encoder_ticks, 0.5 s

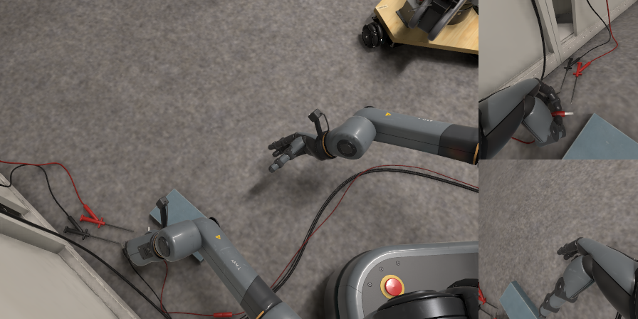R joints 59 -7 -81 35 -97 30 -89, 475 311 142, -29 83 -48, 69 -17 -71, 96, tips 17 -13 122, 29 106 123, 6 107 125, -18 107 121. L joints -12 13 29 77 -13 -54 96, 310 644 35, 34 -1 -94, 35 -93 14, 1, tips 17 -31 108, 25 -54 109, 6 -44 67, -13 -42 61. Torso joints 50. Camera 105 436 1074, 37 -4 -93, -6 -100 2
2725,1970,1123,2448,947,2394,1032,96,17,-13,122,29,106,123,6,107,125,-18,107,121,1915,2195,2378,2927,1904,1429,3138,1,17,-31,108,25,-54,109,6,-44,67,-13,-42,61,50

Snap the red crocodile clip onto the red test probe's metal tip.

2733,1969,1112,2441,942,2419,1026,96,17,-13,122,29,106,124,6,107,125,-18,107,121,2000,2227,2398,2777,1853,1405,3231,0,19,-35,107,25,-51,108,6,-44,67,-13,-42,60,50
